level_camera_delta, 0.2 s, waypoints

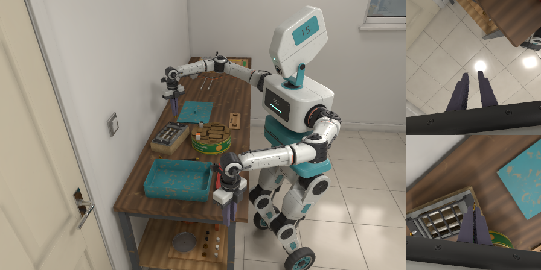R -197 886 1616, 0 100 -1, 80 0 60, 3. L 69 866 758, 0 100 0, 70 0 72, 21. Base. Camera 1025, -2 54 84, 100 3 0

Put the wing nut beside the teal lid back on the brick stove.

R508514489501500500497 L500500500 B500500500
